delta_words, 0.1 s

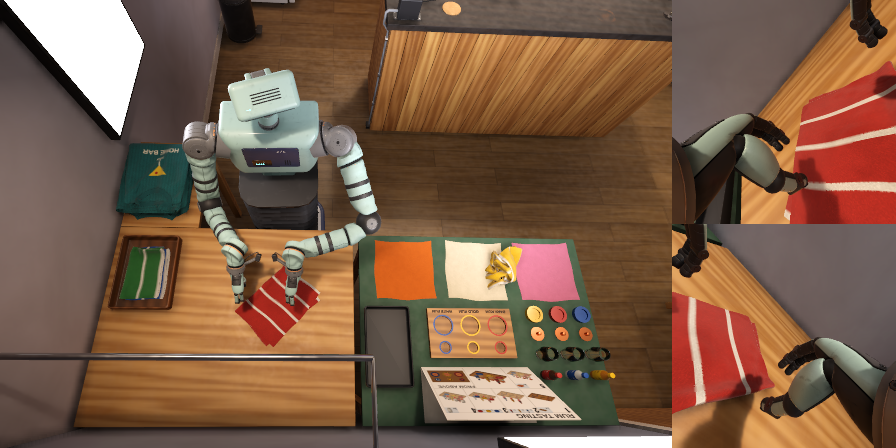R -292 1397 268, 0 99 -11, -5 -11 -99, 44, tips 12 11 104, 18 68 105, 3 68 105. L -108 1399 263, 1 99 -11, 6 11 99, 44, tips 13 -11 104, 18 -68 105, 3 -68 105. Base. Camera 1495, 4 93 37, 100 -4 0

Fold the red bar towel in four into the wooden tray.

R right 8 down 4 away 5 tipaway 1 cw 8 open 1t500500500i500499500m500500500 L down 5 near 16 tipaway 1 cw 8 open 1t500500500i500500500m500500500 B500500500
